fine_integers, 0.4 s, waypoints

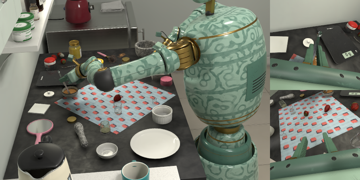R 432 32 106, 22 80 -56, 97 -26 0, 44. L 681 398 96, 84 21 -50, 24 -97 0, 11. Base. Camera -746 1470 1016, 58 -65 -49, -76 -65 -3
43182,3192,10591,-18748,-14370,-9957,4422,68118,39848,9589,-25976,-3204,-14998,1052,0,0,0

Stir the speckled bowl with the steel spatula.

43208,3168,10574,-18752,-14366,-9958,4422,68959,37288,9614,-25974,-3203,-14978,658,2,2,2
